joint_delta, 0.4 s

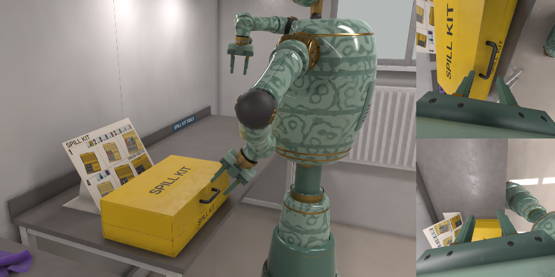R joints 114 55 -99 121 -113 108 -70, 381 -229 476, 10 0 -100, -98 -19 -10, 49. L joints 8 75 -80 136 -5 -74 32, 232 308 164, 63 3 -77, -77 -2 -63, 48. Torso joints 549. Base. Camera -210 1314 667, 42 -86 -30, -90 -43 -1

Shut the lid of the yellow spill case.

L541550521546638525426499 B500500500
